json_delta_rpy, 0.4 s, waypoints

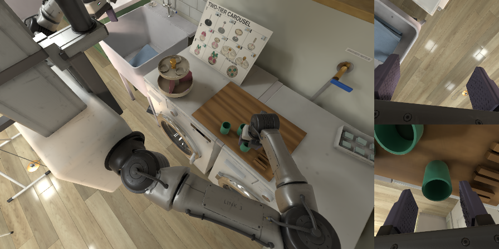R 408 -408 86, 0 0 -100, 40 -92 0, 59. L 375 377 320, 7 -19 -98, -94 -34 0, 94. Base. Camera 37 -388 770, 35 31 -88, 64 -77 -2

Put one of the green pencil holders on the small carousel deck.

{"right": {"position": {"x": 4.1, "y": -0.1, "z": -27.3}, "rotation": {"roll": 0.0, "pitch": 0.0, "yaw": 0.6}}, "left": {"position": {"x": -0.2, "y": 0.0, "z": -0.1}}, "base": {"forward": 0.0, "left": 0.1, "turn_left": 0.0}}
